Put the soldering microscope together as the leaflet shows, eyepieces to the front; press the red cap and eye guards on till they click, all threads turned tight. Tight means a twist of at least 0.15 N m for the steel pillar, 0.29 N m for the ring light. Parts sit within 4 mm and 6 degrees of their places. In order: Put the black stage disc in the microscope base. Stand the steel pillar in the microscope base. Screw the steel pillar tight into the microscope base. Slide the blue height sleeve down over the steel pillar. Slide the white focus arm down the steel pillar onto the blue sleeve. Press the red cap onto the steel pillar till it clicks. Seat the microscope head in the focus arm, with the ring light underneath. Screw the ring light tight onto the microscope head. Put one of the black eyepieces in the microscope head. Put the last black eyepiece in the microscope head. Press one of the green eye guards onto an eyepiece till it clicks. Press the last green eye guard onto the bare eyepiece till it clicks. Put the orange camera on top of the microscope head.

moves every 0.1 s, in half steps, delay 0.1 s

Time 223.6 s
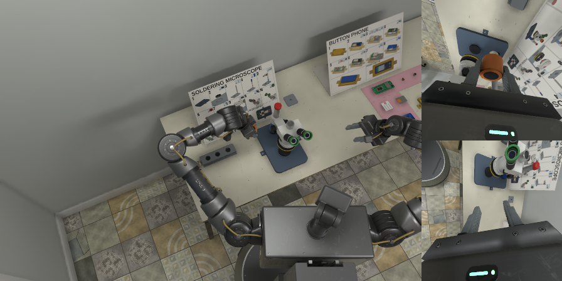C564 R621843419450582529443444561050e708793363 L528866438536592519456499590044e449803390

L585412496503506501500e573436507
L585416496503506501500e577438506
L590420496500506500500e583442505
L593430499500506500500
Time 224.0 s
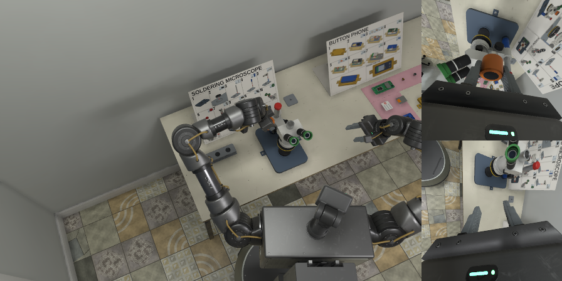C564 R621842419450582529443444560050e708793363 L545849437536592519459497591044e464791392

L595454502503506501500
L592478506
L569504509502504499500
L541520508
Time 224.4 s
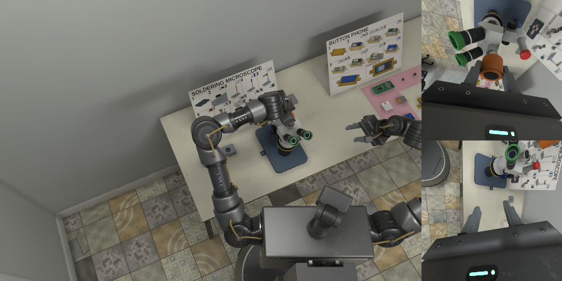C564 R621843419450582529443444560050e708793363 L563841437536592518462496592044e481784395

L514520507
L503510501
hold
hold
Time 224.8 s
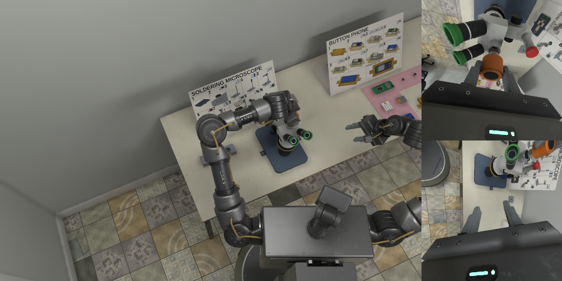C564 R620843419450582529443444560050e708793363 L567844439536591518463497593044e486785397

hold
hold
hold
hold
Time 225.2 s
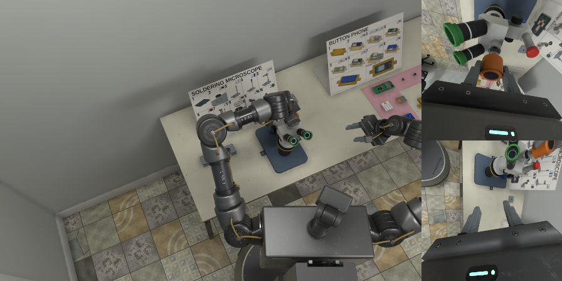C564 R621843419450582529443444560050e708793363 L567844439536591518463496593044e485785397

hold
L500500500
L497504499
L496508500
L497510499
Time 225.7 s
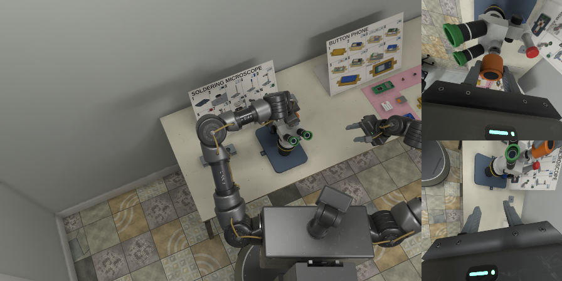C564 R621843419450582529443444560050e708793363 L567845438536591518463496593044e485785397

L498510501
L500512500501500502500
L500512500
L500510500
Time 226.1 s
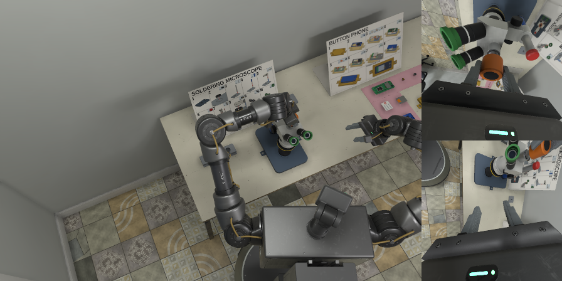C564 R621843419450582529443444560050e708793363 L566847439536592518463496593044e485786398

L500510500
L500510500
L499510498
L497510499
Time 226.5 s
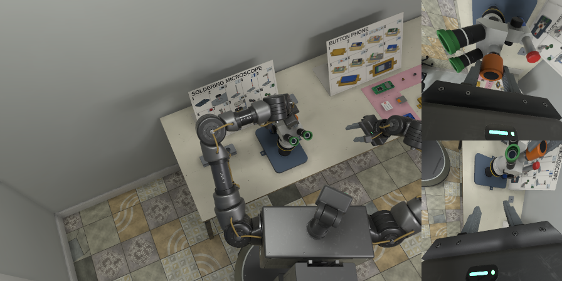C564 R621843419450582529443444560050e708793363 L566849439535592518463496593044e485787399

L498510501
L500510500
L500510500
L500510500
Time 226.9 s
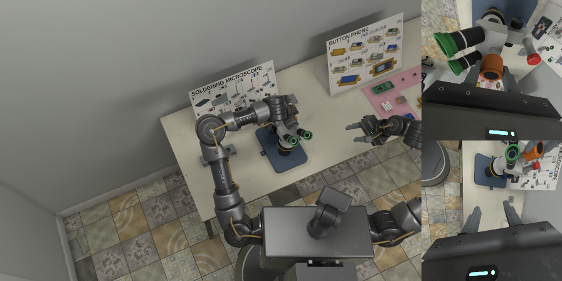C564 R621843419450582529443444560050e708793363 L566852439535592518463496593044e484789400

hold
L499504498
hold
L500500500
hold
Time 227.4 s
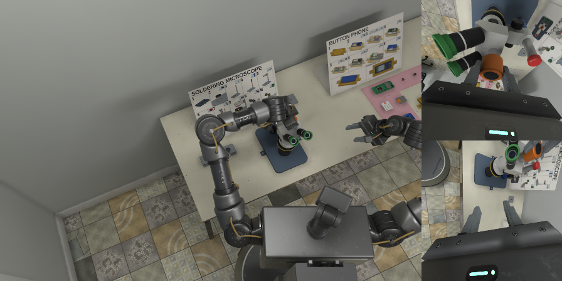C564 R621843419450582529443444560050e708793363 L566852439536592519463496593044e484789400

hold
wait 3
L500500500500500500512
hold
L499500498
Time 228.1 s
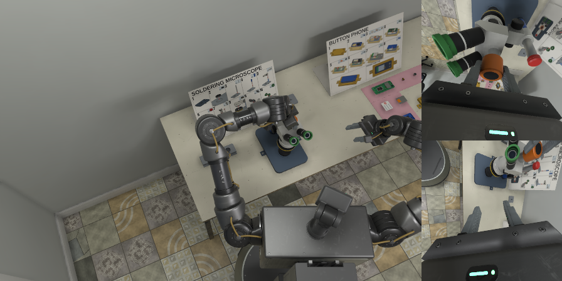C564 R621843419450582529443444560050e708793363 L566852439536592518463496593047e484789400

hold
hold
hold
L492480497
L482460493
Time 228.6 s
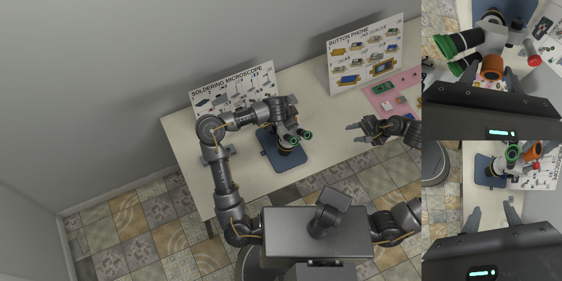C564 R621843419450582529443444560050e708793363 L566852439536592518463496593056e484789400

L471442489
L459440487
L440450491
L418466497
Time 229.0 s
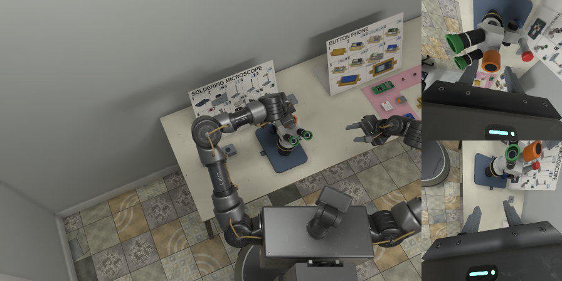C564 R621843419450582529443444560050e708793363 L561843437536592518463496593056e480785395

L400484500
L393494499
L393498501
L404498500e436510463
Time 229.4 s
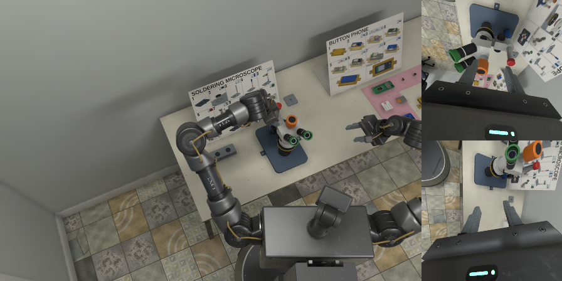C564 R621843419450582529443444560050e708793363 L543838436536592518463496593056e466785389

L424498500
L447500499
L474500500
L492500501
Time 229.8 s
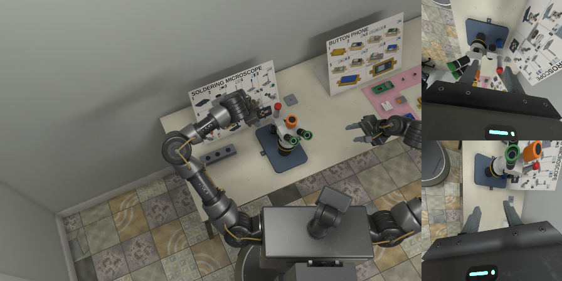C564 R621842419450582529443444560050e708793363 L527838436536592518463496593056e456787382

hold
hold
hold
hold
